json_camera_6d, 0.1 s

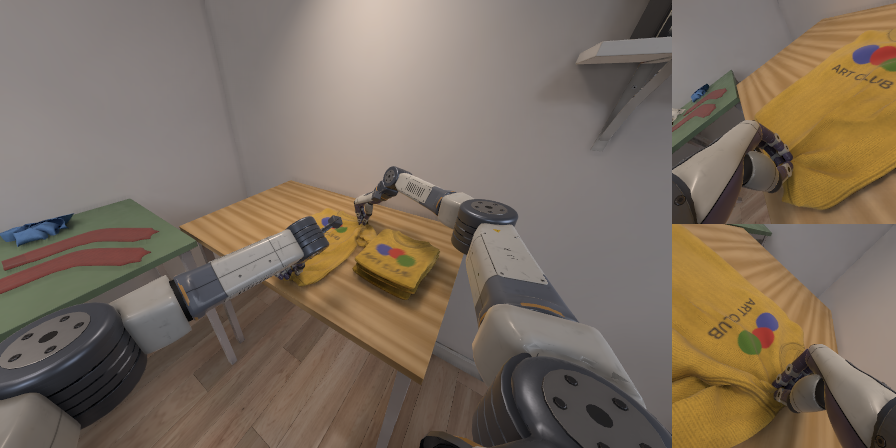R 102 -10 864, -2 83 56, -79 -35 50, 0, tips 14 39 125, 24 50 126, 3 51 126, -13 47 122, -28 49 109. L -112 134 629, 6 78 62, 72 40 -57, 0, tips 17 -44 122, 22 -58 125, 4 -55 125, -12 -52 121, -28 -54 109. Base. Head -36 32. Camera 463, 0 -85 -52
{"right": {"position": [0.102, -0.010, 0.864], "rotation": [-0.607, 0.433, -0.666, -0.794, -0.348, 0.498], "gripper": 0.000, "thumb": [0.014, 0.039, 0.125], "index": [0.024, 0.050, 0.126], "middle": [0.003, 0.051, 0.126], "ring": [-0.013, 0.047, 0.122], "little": [-0.028, 0.049, 0.109]}, "left": {"position": [-0.112, 0.134, 0.629], "rotation": [0.688, -0.482, 0.543, 0.724, 0.395, -0.566], "gripper": 0.000, "thumb": [0.017, -0.044, 0.122], "index": [0.022, -0.058, 0.125], "middle": [0.004, -0.055, 0.125], "ring": [-0.012, -0.052, 0.121], "little": [-0.028, -0.054, 0.109]}, "base": [0.000, 0.000, 0.000], "head": [-0.621, 0.550]}

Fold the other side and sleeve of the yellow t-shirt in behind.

{"right": {"position": [0.102, -0.024, 0.856], "rotation": [-0.608, 0.431, -0.667, -0.794, -0.358, 0.492], "gripper": 0.000, "thumb": [0.017, 0.063, 0.116], "index": [0.019, 0.037, 0.121], "middle": [0.004, 0.044, 0.122], "ring": [-0.013, 0.048, 0.122], "little": [-0.028, 0.049, 0.109]}, "left": {"position": [-0.113, 0.120, 0.620], "rotation": [0.689, -0.484, 0.539, 0.723, 0.409, -0.556], "gripper": 0.000, "thumb": [0.017, -0.054, 0.117], "index": [0.021, -0.047, 0.121], "middle": [0.005, -0.052, 0.123], "ring": [-0.012, -0.052, 0.121], "little": [-0.028, -0.054, 0.109]}, "base": [0.000, 0.000, 0.000], "head": [-0.618, 0.551]}
